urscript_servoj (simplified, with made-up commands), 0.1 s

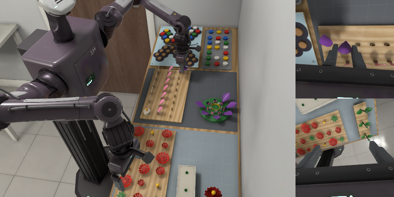R joints -23 135 28 111 -71 37 138, 441 -307 378, 0 0 -100, 0 -100 0, 110. L joints 62 93 -89 101 -63 -4 103, 335 501 102, 1 0 -100, 9 -100 0, 30. Torso joints 797. Base. Camera 756 -654 1191, -35 59 -73, 91 40 -11
right: servoj([-0.3966, 2.3549, 0.4947, 1.9446, -1.2322, 0.6377, 2.4107])
right: rq_move(0)
left: servoj([1.0832, 1.6164, -1.5456, 1.7574, -1.1037, -0.0612, 1.7895])
left: rq_move(186)
set_torso([0.797])
set_base([0.000, 0.000, 0.0000])

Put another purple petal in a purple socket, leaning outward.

right: servoj([-0.3998, 2.3572, 0.4953, 1.9412, -1.2309, 0.6386, 2.4102])
left: servoj([1.0952, 1.5799, -1.4984, 1.7597, -1.1674, -0.0659, 1.5023])
left: rq_move(195)
set_base([0.000, 0.000, -0.0002])
